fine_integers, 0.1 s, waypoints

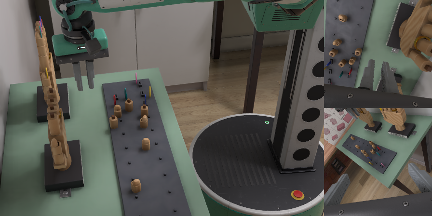R 456 8 262, 31 77 -55, 75 -56 -36, 110. L 608 438 178, 0 0 -100, 98 19 0, 14. Base. Camera 515 1314 787, -7 -78 -62, -100 9 0
45631,817,26170,-21317,-8295,-8419,11000,60836,43795,17779,-19947,-24258,-84,1392,0,0,0

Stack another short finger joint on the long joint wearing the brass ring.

45654,808,26138,-21347,-8291,-8399,11000,57234,40512,12147,-18646,-25261,-79,1392,2,54,1
